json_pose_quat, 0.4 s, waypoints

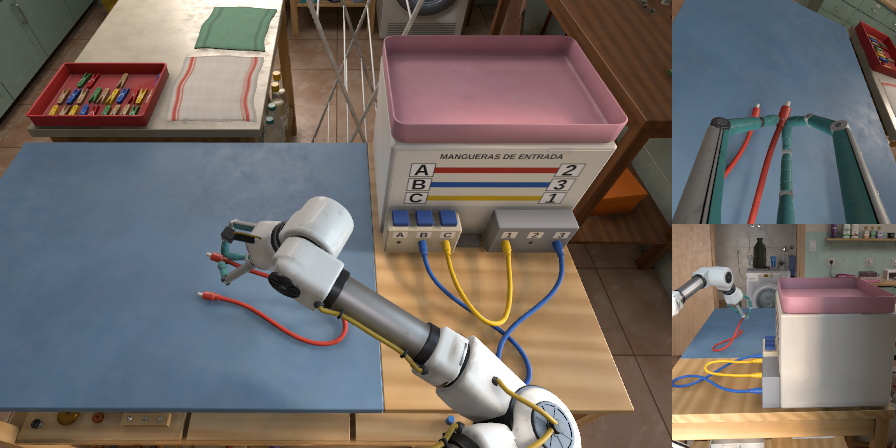R 544 -156 102, 37 61 -70, 86 -51 0, 7, tips 0 -14 198, 8 6 197, 0 5 196. Camera 90 -315 771, 61 -7 -79, -12 -99 0
{"arm": {"position": [0.544, -0.156, 0.102], "rotation": [0.190, -0.802, -0.455, -0.337], "gripper": 0.007, "thumb": [0.000, -0.014, 0.198], "index": [0.008, 0.006, 0.197], "middle": [0.000, 0.005, 0.196]}}

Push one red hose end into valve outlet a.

{"arm": {"position": [0.525, -0.228, 0.102], "rotation": [0.143, -0.857, -0.339, -0.362], "gripper": 0.026, "thumb": [0.000, 0.010, 0.188], "index": [-0.020, -0.011, 0.183], "middle": [0.022, -0.013, 0.183]}}
